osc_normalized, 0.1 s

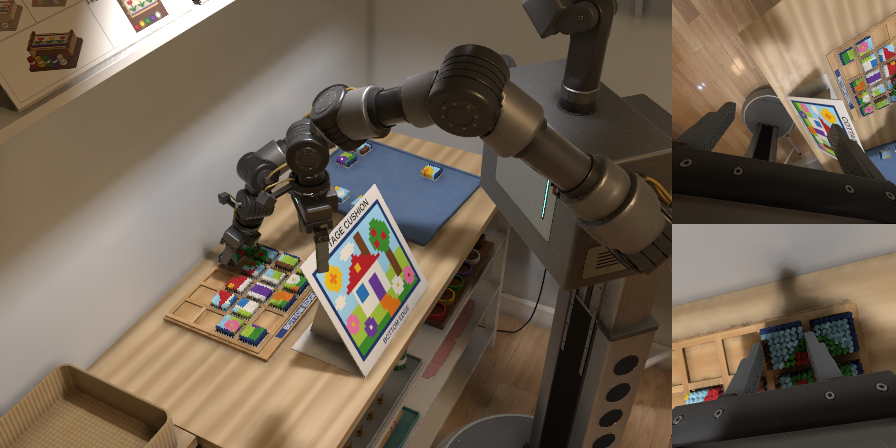R 635 -506 59, 31 -32 -90, -72 -70 0, 49. L 536 -19 435, 0 0 -100, 0 -100 0, 110. Base. Camera 786 1043 1330, -21 -76 -61, -96 29 -3

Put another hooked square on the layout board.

[-0.002, 0.002, -0.029, 0.000, 0.000, 0.000, 0.29, 0.000, 0.000, 0.000, 0.000, 0.000, 0.000, -1.00, 0.000, 0.000, 0.000]
